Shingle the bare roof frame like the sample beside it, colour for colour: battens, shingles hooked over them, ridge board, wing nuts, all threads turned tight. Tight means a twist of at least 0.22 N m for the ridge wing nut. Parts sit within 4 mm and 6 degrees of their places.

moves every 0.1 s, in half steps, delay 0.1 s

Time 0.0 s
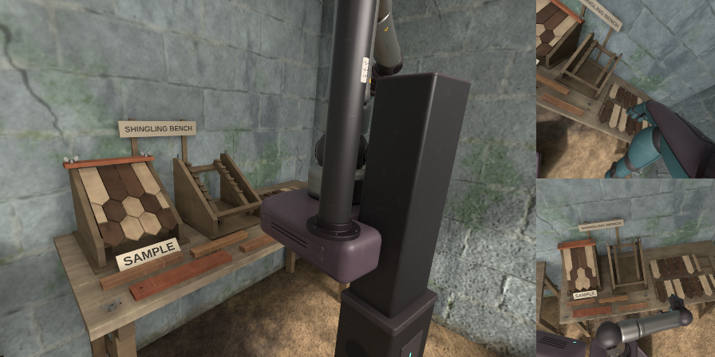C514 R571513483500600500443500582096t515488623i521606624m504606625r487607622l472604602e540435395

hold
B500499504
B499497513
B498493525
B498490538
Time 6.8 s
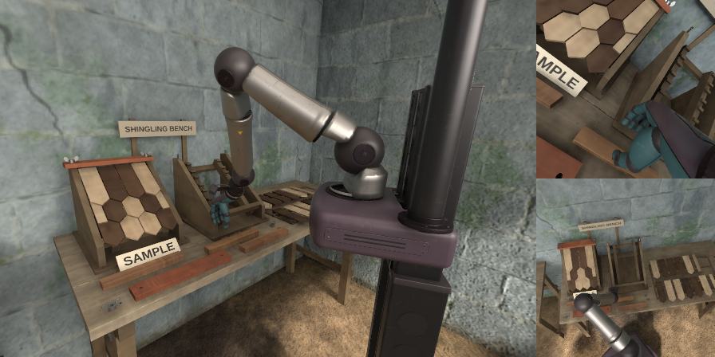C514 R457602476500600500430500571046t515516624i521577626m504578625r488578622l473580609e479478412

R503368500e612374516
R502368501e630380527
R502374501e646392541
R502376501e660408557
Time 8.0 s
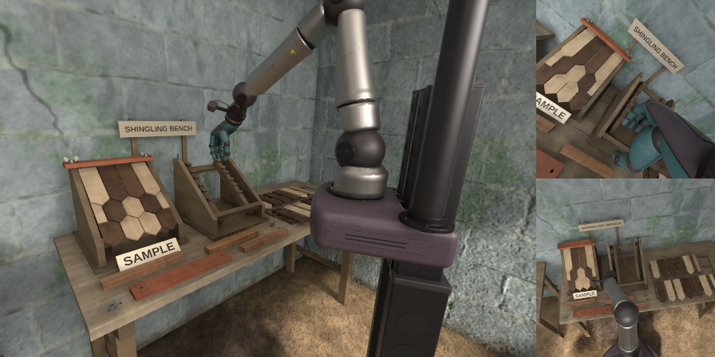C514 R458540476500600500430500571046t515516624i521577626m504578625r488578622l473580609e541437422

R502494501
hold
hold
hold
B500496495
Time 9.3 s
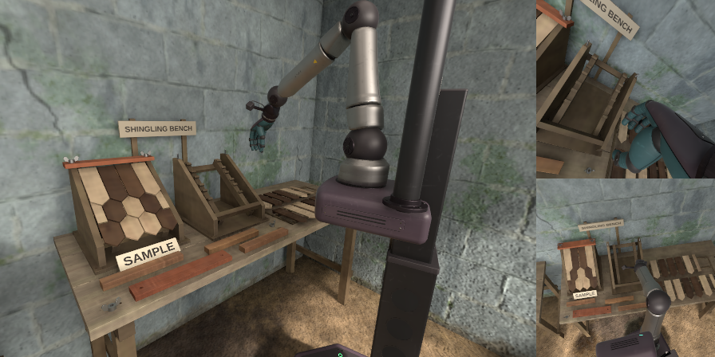C514 R497538531500600500451500587046t515516624i521577626m504578625r488578622l473580609e567437458

B497479473
B499492489
hold
hold
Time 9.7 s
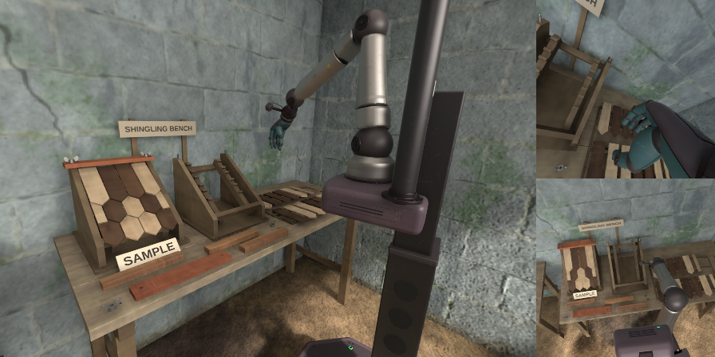C514 R509538542500600500457500590046t515516624i521577626m504578625r488578622l473580609e573437463

hold
hold
hold
hold
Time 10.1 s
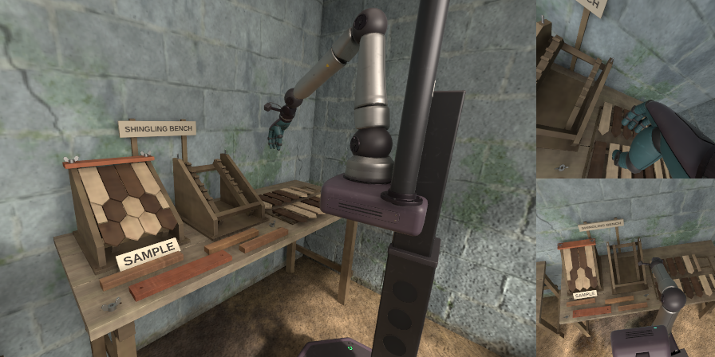C514 R509538542500600500457500590046t515516624i521577626m504578625r488578622l473580609e572437463

hold
R498488493
R492476484e512496487
R477464460
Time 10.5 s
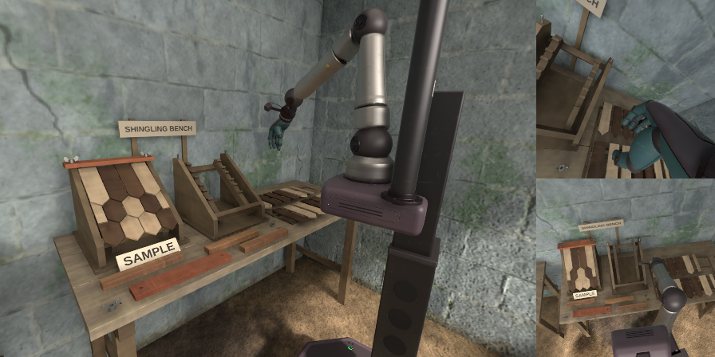C514 R509538542500600500457500590046t515516624i521577626m504578625r488578622l473580609e572437463

R461462436500498500500
R444472411500494500500
R434486398500492500500
R432506394500490500500
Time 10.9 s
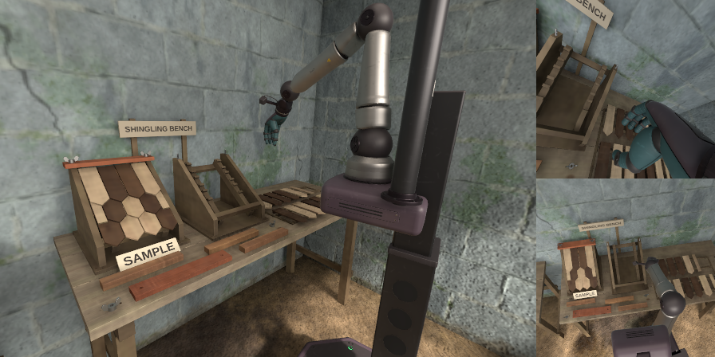C514 R502532532500600500456500590046t515516624i521577626m504578625r488578622l473580609e574436457

R432522397500490500500
R435542399500488500500
R439556405500488500500
R444570411499488502500
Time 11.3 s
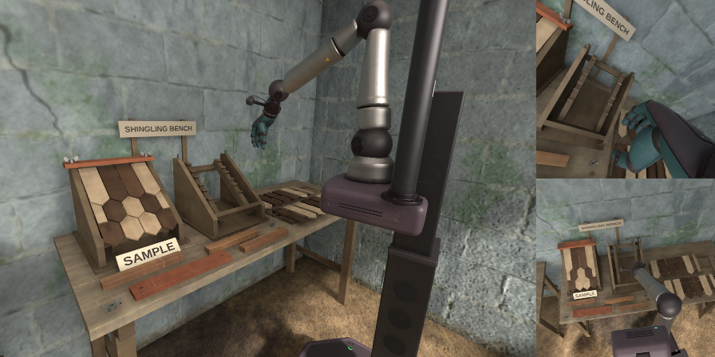C514 R489535513500600500450500587046t515516624i521577626m504578625r488578622l473580609e571436455

R447582418499488502500e437516538
R452592427499488502500
R458600436500488500500
R465608444500490500500
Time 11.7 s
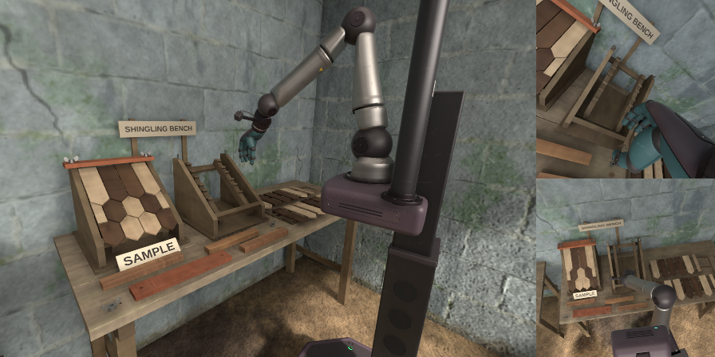C514 R479549498500600500444500583046t515516624i521577626m504578625r488578622l473580609e561438462

R471614451499490502500
R475618459500488503500
R479620464500488503500
R483622470500488500500
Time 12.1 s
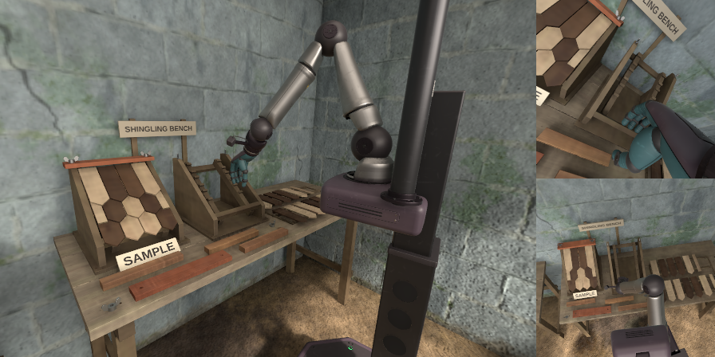C514 R472573488500600500437500578046t515516624i521577626m504578625r488578622l473580609e538449472

R485622476499490502500e409590559
R490624483500490503500e415600564
R495624486500490503500e422608561
R497616490e432606551
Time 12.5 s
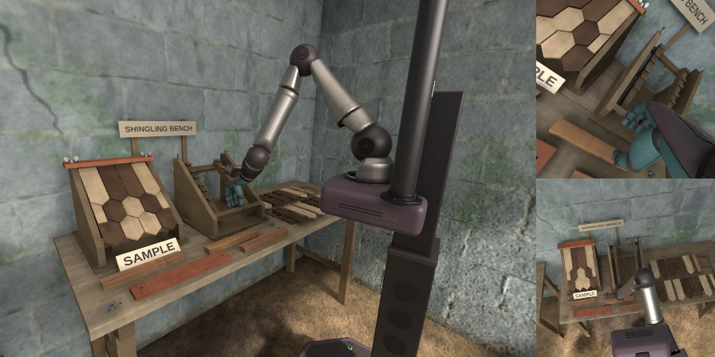C514 R470596484500600500432500574046t515516624i521577626m504578625r488578622l473580609e522466482

R498604493500496500500e445600541
R500582497e461580529
R501560498
R503532500
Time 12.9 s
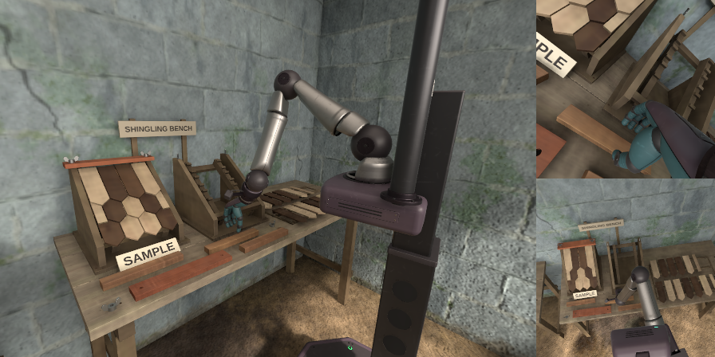C514 R469612483501600500431500572046t515516624i521577626m504578625r488578622l473580609e515479487

hold
hold
hold
R502504501
R502512501
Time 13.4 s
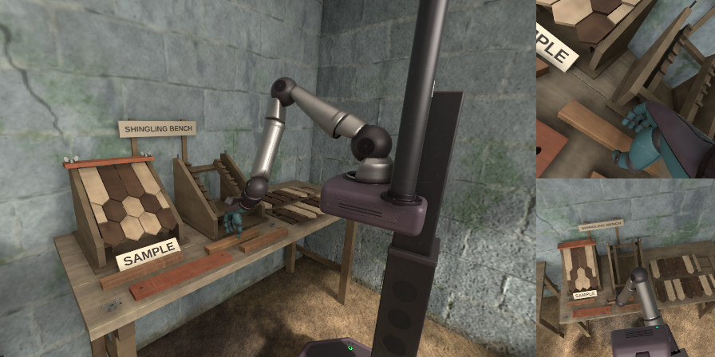C514 R469617483500600500431500572046t515516624i521577626m504578625r488578622l473580609e513484488

R502524501
R503530500
R503528500
R503522500
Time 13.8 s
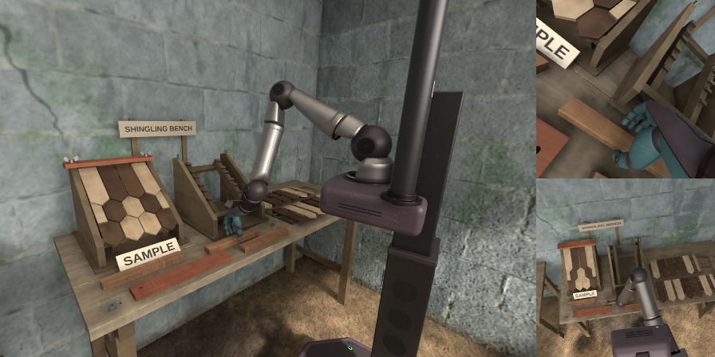C514 R469621483501600500430500572046t515516624i521577626m504578625r488578622l473580609e511488489

hold
hold
hold
Rt500506500i500494500m500494500r500494500l500495500
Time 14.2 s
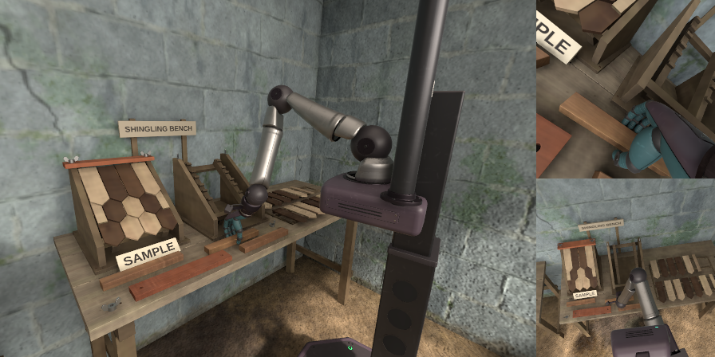C514 R469623483500600500430500572046t515516624i521577626m504578625r488578622l473580609e511490490

R502500501t500512500i500488500m500488500r500488500l500489500
Ri500488500m500488500r500488500l500489500
Rt500505500i500497500m500495500r500494500l500496500
Rt500507499i500497499m500500499r500498499l500496500
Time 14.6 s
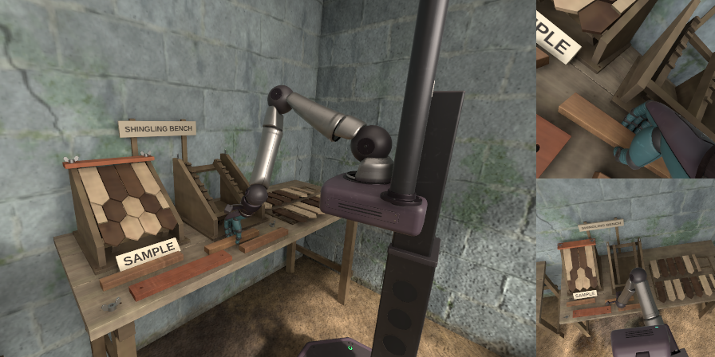C514 R469623483500600500430500572033t515521625i521569626m504568626r487568622l473569609e511490490

Rt502522494i500491497m500497498r500497499
Rt503533488i499483495m500493497r500495499
Rt503535487i499482494m500491497
Rt503535486i499479493m501489496r501494498l500497500
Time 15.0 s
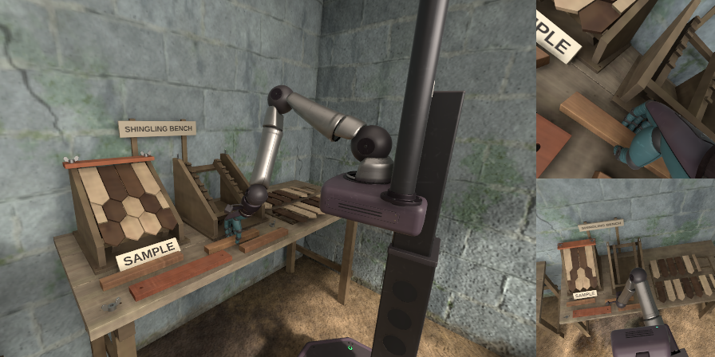C514 R469624483500600500430500572030t516524624i521569626m504569625r487569622l472567609e511490490

R503500500t503534487
hold
Rt502534487r500495499
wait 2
R503486500
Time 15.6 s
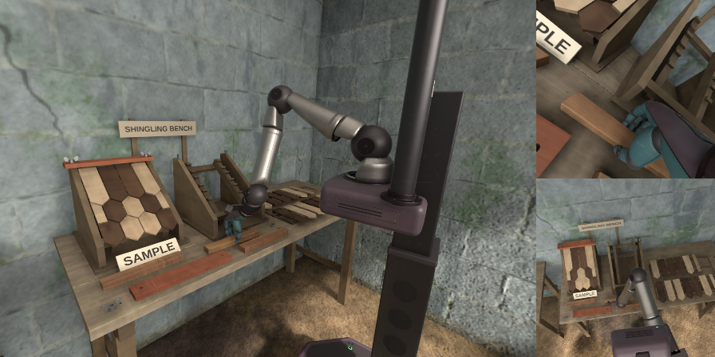C514 R469624483500600500430500572030t516524624i521569626m504569625r487569622l472564609e511490490

R503470500
R502440501
R502420501
R501410508500500503500t501533488i500480494m500490497
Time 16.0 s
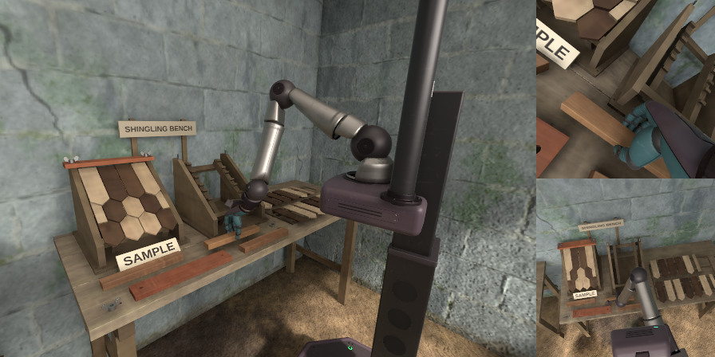C514 R469617483500600500431500572030t516524624i521569626m504569625r487569622l472564609e512485489

R500412517504498505500e544426485
R496418539510498510500e545442496
R491424558520498517500t501532489i499481494
R489432574525500524500t501531489
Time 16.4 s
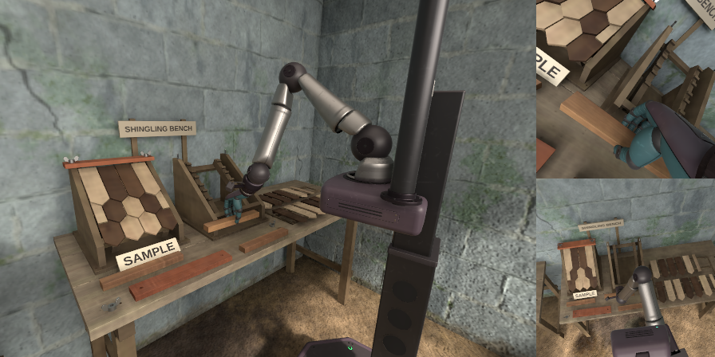C514 R468602487496600504430494571030t516524624i522569626m504569625r487569622l472564609e520472486

R487438578529498529500t500530489m500491497
R486444582530498530500
R485448584532498531500t500530490i499482495
R484454585532498531500
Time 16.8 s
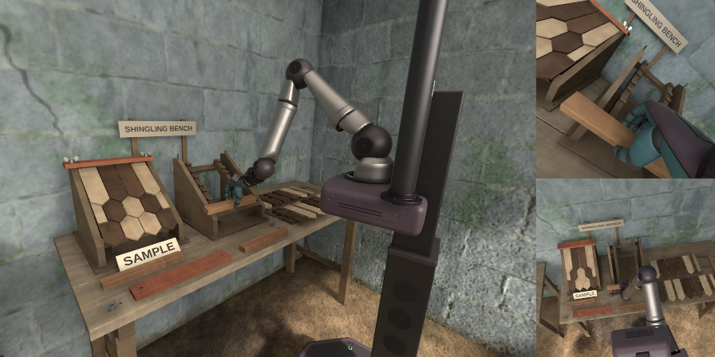C514 R465591502479595522432470567030t516524624i521569626m504569625r487569622l472564609e526468488

R483460587532498531500
R482464588532498531500
R482472588530500530500
R479480589526500525500
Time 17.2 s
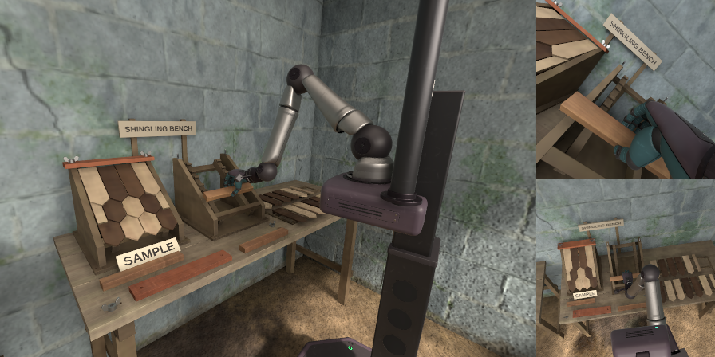C514 R460583519462584539440445558030t515524624i521569626m504569625r487569622l472564609e527472494

R477490585522500521500
R478502566515498514500t500529490e499542532
R485510544
R492508521
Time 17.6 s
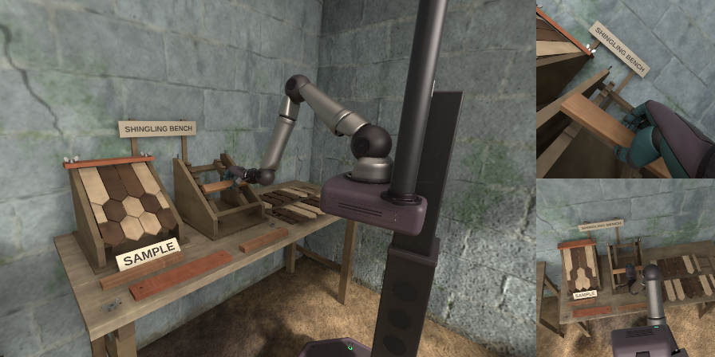C514 R456582533453573549446432550030t515524624i521569626m504569625r487569622l472564609e526479499

R497502508t501531489i499482494r501495498
Rt501532488i499481494
hold
hold
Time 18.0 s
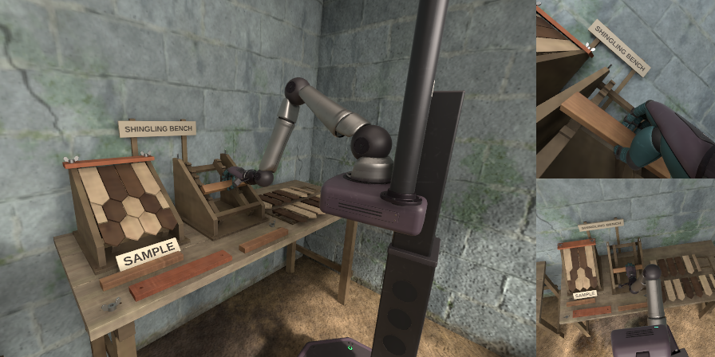C514 R455583535452573549446432550030t515524624i521569626m504569625r487569621l472564609e526482501

R499506502499502502500
R495514504
R490522507t501533488i500480494m501490497r501496499
R487524510498500499500
R490524510494500495500
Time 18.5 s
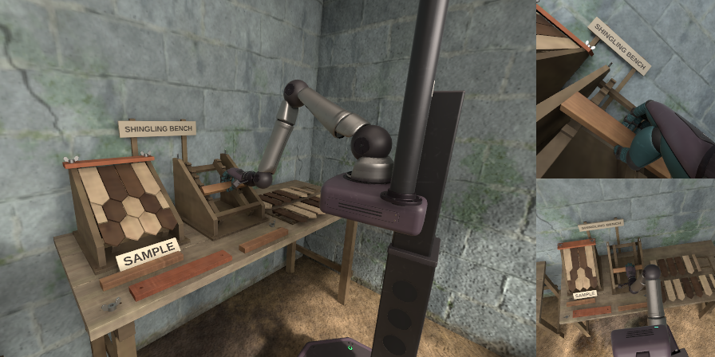C514 R453585536452573549447432550030t515524624i521569626m504569625r488569621l472564609e525484502

R494518508488500489500
R496512505485500486500
R496506505485500486500t500525492i499486496m500493498r500497499
R496508505487500490500t500509498i500495499m500497499r500499500
